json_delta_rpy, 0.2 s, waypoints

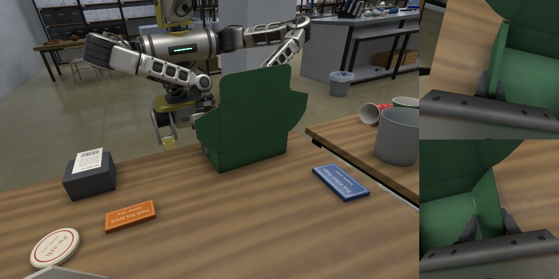R 461 -17 47, 44 1 -90, 3 -100 0, 50. L 456 201 22, 42 2 -91, 2 -100 -1, 9. Base. Camera 1047 -221 448, -82 26 -51, 35 94 -8

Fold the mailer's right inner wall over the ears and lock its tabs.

{"right": {"position": {"x": 0.0, "y": -0.2, "z": -6.0}, "rotation": {"roll": 0.0, "pitch": 0.1, "yaw": 0.0}}, "left": {"position": {"x": -0.1, "y": 0.1, "z": -2.8}, "rotation": {"roll": 0.6, "pitch": -0.4, "yaw": -0.2}, "grip": 0.00}, "base": {"forward": 0.1, "left": 0.0, "turn_left": 0.0}}
